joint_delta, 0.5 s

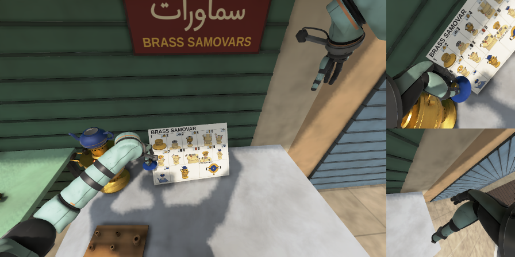R joints 124 80 -104 83 -137 114 -138, 520 -440 576, 0 0 -100, 50 -87 0, 81, tips 13 -10 103, 18 89 104, 3 90 105. L joints 47 28 -34 89 54 -93 66, 578 128 234, 0 -1 -100, -99 10 0, 8, tips 13 -26 105, 20 -48 106, 5 -47 105. Torso joints 319. Base. Camera 111 -10 743, 80 -9 -60, -10 -99 1

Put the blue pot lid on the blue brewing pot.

R501500500500500501500500t500500500 L583578581512655362524492t501492497i499504498m501503499 B500500500
